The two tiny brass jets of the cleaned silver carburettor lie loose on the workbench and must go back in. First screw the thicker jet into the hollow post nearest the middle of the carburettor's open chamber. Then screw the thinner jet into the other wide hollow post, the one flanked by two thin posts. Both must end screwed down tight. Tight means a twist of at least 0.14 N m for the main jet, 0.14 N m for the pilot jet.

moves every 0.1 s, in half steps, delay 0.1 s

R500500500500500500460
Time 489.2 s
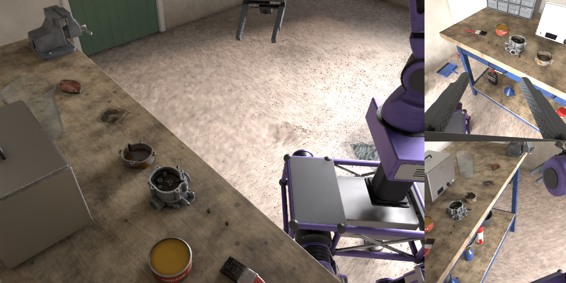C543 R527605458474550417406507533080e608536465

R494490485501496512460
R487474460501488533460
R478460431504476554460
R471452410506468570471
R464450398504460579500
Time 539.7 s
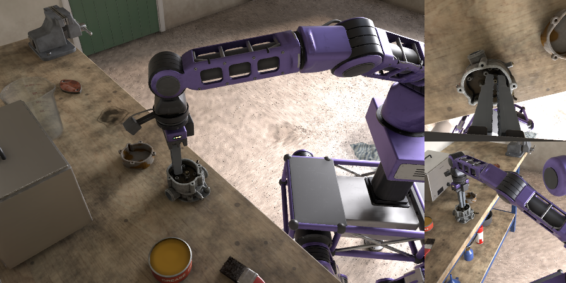C543 R480650387500600500470500595005e566582404

hold
R500502500500500500510
R500502500500500500505
R500500500502496500500
R500498502502476500500
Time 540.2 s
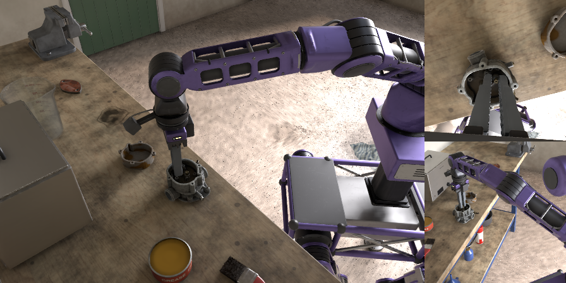C543 R480651387500600500469500595010e566582404

R500498500500452498500
R500498498500424498500
R500500500500402498500
R500498500500394498500
R499500502500392500500
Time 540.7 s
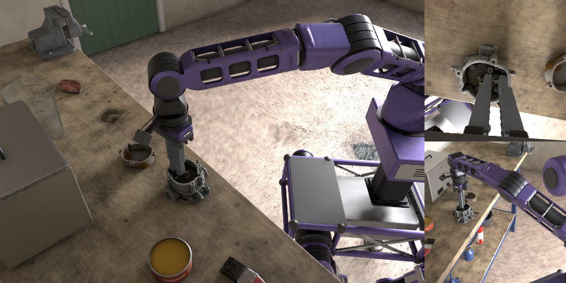C543 R480650387500600500414500551010e565581406

R500500498500392500500e501494504
R500498498500392498500
R500500500500392498500
R500500502500390498500
R502500500500390498500
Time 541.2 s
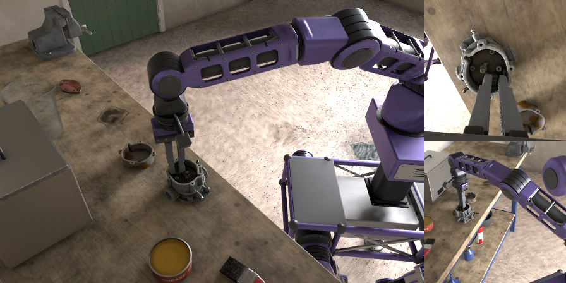C543 R480650387500600500411500454010e565579409

R498502500501392498500
R499500502500392500500
R500500500500392500500
R500498500500392498500
R500500500501392498500
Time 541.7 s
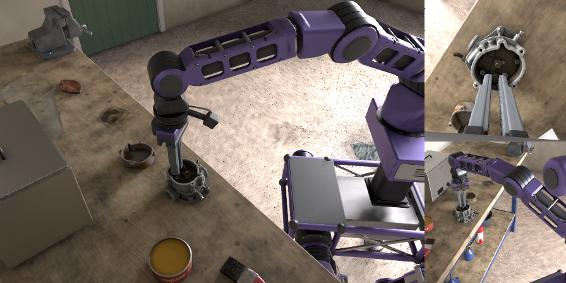C543 R480650387500600500492500400010e564578413

R500502502502392500500
R500500500500392500500
R500500500500392498500
R500500500501392498500
R500500500501390498500
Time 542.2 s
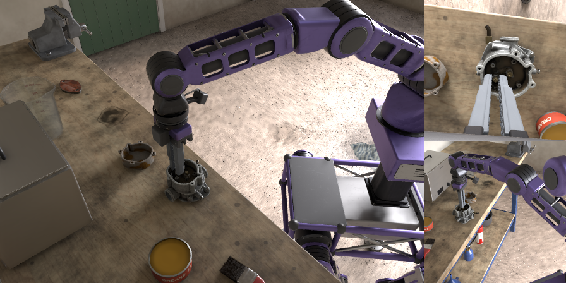C543 R480650387500600500586500449010e563578416

R500500500500392498500
R500500500500392498500
R500500500500392500500e499496506
R500502500500392500500
R500500500500392500500
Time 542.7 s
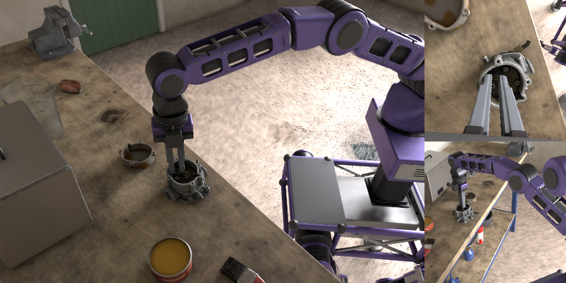C543 R480650387500600500593500536010e562577419

R500500502501390498500
R500500502501390498500
R500500500500392498500
R498500500500394498500
R500500498500392498500
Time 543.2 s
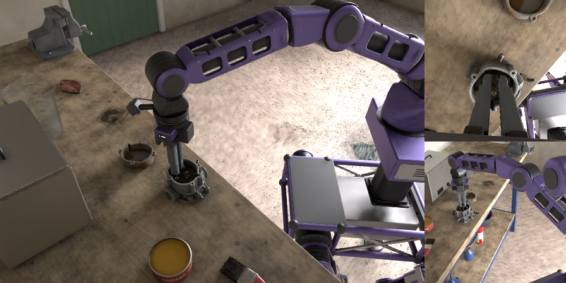C543 R480650387500600500518500598010e560578423

R500502500500400500500
R500500500500436500500
R500498500500476500500
hold
hold
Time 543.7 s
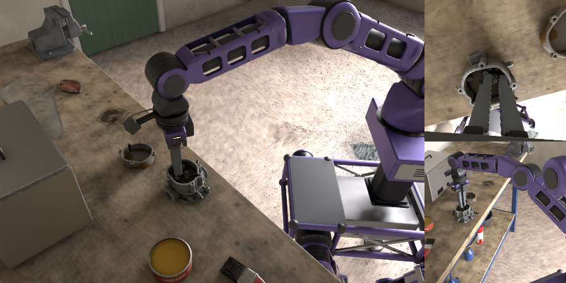C543 R480650387500600500470500595010e559578424

R500502500500502500490
hold
R500500500500500500500
hold
R500500500500504500500
R500502500500524500500
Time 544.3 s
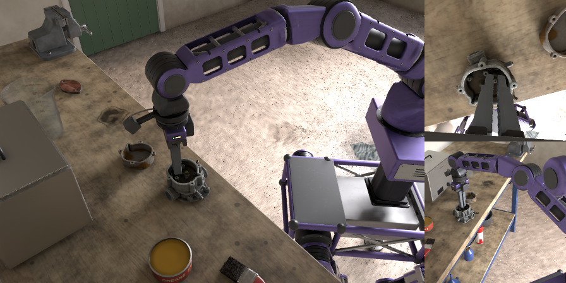C543 R480650387500600500470500595005e559578424

R500502500500548500500
R500504498500574500500
R500504498500596502500
R500504498500606502500
R500504498499608502500
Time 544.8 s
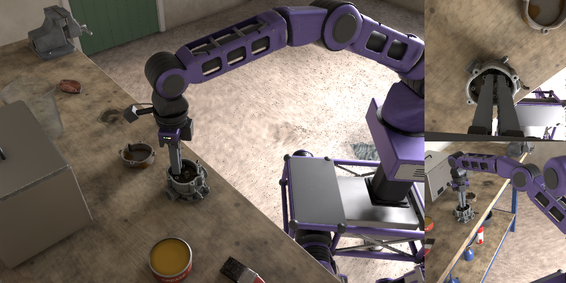C543 R480650387500600500532500595005e560578422

R500504498499608502500
R500504498500608502500
R500504498500610500500
R500504498500610500500
R500504498500608502500
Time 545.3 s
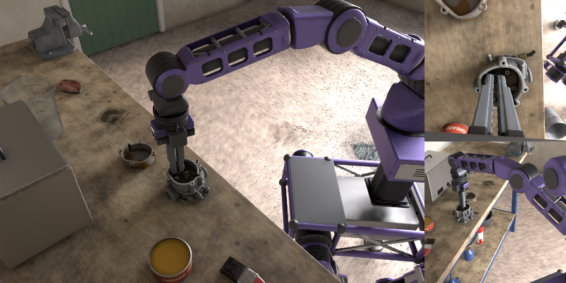C543 R480650387501600500597500523005e561578419

R500504498500608502500
R500504498499608502500e510498479
R500504498499608502500
R500504498500608502500
R500504498500608500500
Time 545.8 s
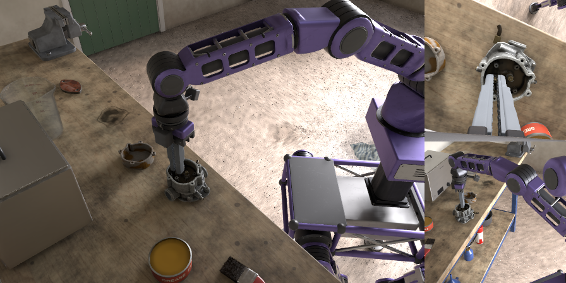C543 R480650387500600500571500430005e563578414

R500504498500610502500
R500504498500610502500
R500504498500608502500
R500504498498608500500
R500504498499608502500
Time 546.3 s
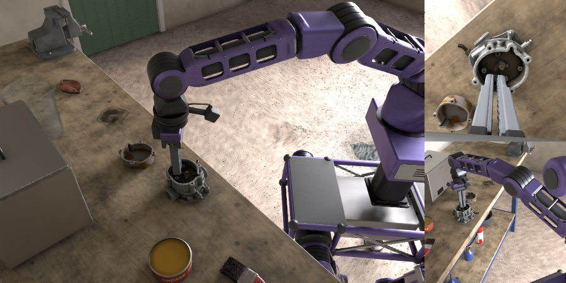C543 R480650387500600500478500402005e564579411

R500504498500608502500
R501504498500608500500
R501504498500608500500
R501504498500608502500
R501504498500608502500
